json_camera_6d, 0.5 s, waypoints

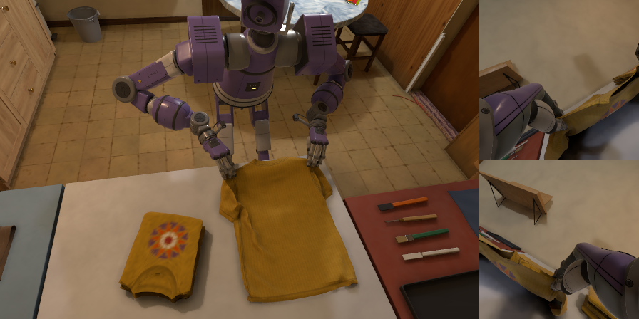R -29 49 989, 37 91 21, 31 9 -95, 0, tips 18 39 125, 23 51 126, 7 49 126, -12 47 122. L 256 13 1039, -18 98 10, -2 -11 99, 0, tips 17 -40 125, 22 -53 126, 6 -48 126, -12 -47 122. Base. Camera 1695, 5 -62 -79
{"right": {"position": [-0.029, 0.049, 0.989], "rotation": [0.877, -0.414, 0.243, 0.307, 0.093, -0.947], "gripper": 0.000, "thumb": [0.018, 0.039, 0.125], "index": [0.023, 0.051, 0.126], "middle": [0.007, 0.049, 0.126], "ring": [-0.012, 0.047, 0.122]}, "left": {"position": [0.256, 0.013, 1.039], "rotation": [-0.983, -0.182, -0.038, -0.018, -0.108, 0.994], "gripper": 0.000, "thumb": [0.017, -0.040, 0.125], "index": [0.022, -0.053, 0.126], "middle": [0.006, -0.048, 0.126], "ring": [-0.012, -0.047, 0.122]}, "base": [0.000, 0.000, 0.000]}

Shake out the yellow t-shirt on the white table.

{"right": {"position": [-0.029, 0.049, 0.989], "rotation": [0.877, -0.414, 0.243, 0.307, 0.093, -0.947], "gripper": 0.000, "thumb": [0.019, 0.074, 0.108], "index": [0.019, 0.030, 0.116], "middle": [0.005, 0.038, 0.120], "ring": [-0.012, 0.047, 0.122]}, "left": {"position": [0.256, 0.013, 1.039], "rotation": [-0.983, -0.182, -0.037, -0.018, -0.108, 0.994], "gripper": 0.000, "thumb": [0.019, -0.075, 0.108], "index": [0.019, -0.031, 0.116], "middle": [0.005, -0.037, 0.120], "ring": [-0.012, -0.047, 0.122]}, "base": [0.000, 0.000, 0.000]}
